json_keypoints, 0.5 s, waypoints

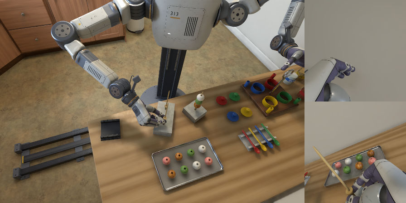R 517 -50 78, -12 88 -46, 99 13 -1, 0, tips 15 37 125, 16 57 126, 7 44 71, -10 40 63, -22 39 57. L 371 443 295, 87 -48 -6, -46 -78 -42, 96, tips 15 12 123, 21 -106 124, 4 -106 125, -13 -107 122, -28 -104 102. Base. Camera 921 -95 755, -59 -1 -81, -9 99 5
{"right": {"points": [531.4, -155.2, 134.1, 506.7, -51.2, 78.5, 526.5, -48.6, 78.3], "thumb": [15.0, 37.4, 124.7], "index": [15.9, 57.4, 125.6], "middle": [6.6, 43.9, 70.9], "ring": [-9.6, 40.1, 62.7], "little": [-21.6, 39.2, 56.8]}, "left": {"points": [266.6, 500.8, 302.3, 344.5, 397.6, 270.1, 398.2, 487.9, 319.3], "thumb": [15.0, 12.0, 123.1], "index": [21.1, -105.6, 124.2], "middle": [4.0, -106.2, 125.3], "ring": [-12.6, -106.9, 121.5], "little": [-28.1, -104.4, 102.2]}, "base": [0.0, 0.0, 0.000]}

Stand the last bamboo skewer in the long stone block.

{"right": {"points": [530.8, -155.3, 127.0, 506.6, -51.4, 71.0, 526.4, -48.9, 70.8], "thumb": [15.3, 41.1, 124.7], "index": [16.2, 55.0, 124.9], "middle": [6.5, 43.7, 71.4], "ring": [-9.7, 40.2, 63.2], "little": [-21.4, 39.2, 56.7]}, "left": {"points": [266.3, 500.7, 302.3, 344.2, 397.5, 270.2, 397.9, 487.8, 319.3]}}
